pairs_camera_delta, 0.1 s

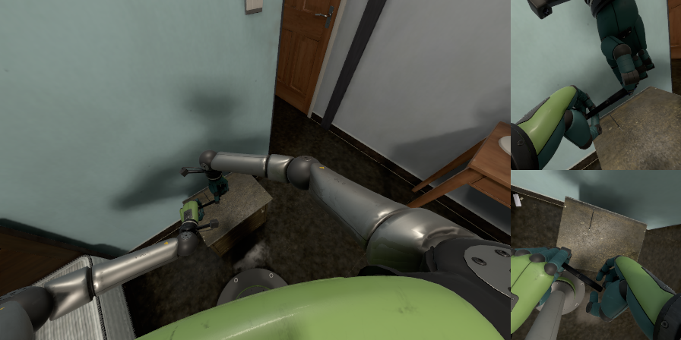R -159 140 742, 17 97 18, -15 -16 98, 12, tips 17 28 107, 18 66 108, 7 44 74, -10 40 66, -22 39 60. L -240 170 767, 8 15 99, 42 89 -17, 0, tips 17 -41 105, 20 -49 107, 6 -45 64, -10 -42 57, -22 -41 52. Camera 949, 0 -59 -81

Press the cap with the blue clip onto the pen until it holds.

R: position x=-1 y=-1 z=+0 rotation rx=+9.0 ry=-2.5 rz=+0.0 grip=+1 thumb thumb_x=+0 thumb_y=+0 thumb_z=+0 index index_x=+0 index_y=+1 index_z=+0 middle middle_x=+0 middle_y=+0 middle_z=+0 ring ring_x=+0 ring_y=+0 ring_z=+0 little little_x=+0 little_y=+0 little_z=-1 | L: position x=+0 y=+0 z=+0 thumb thumb_x=+3 thumb_y=-16 thumb_z=-10 index index_x=+3 index_y=+14 index_z=-11 middle middle_x=+0 middle_y=+0 middle_z=+0 ring ring_x=+0 ring_y=+0 ring_z=+0 little little_x=+0 little_y=+0 little_z=+0
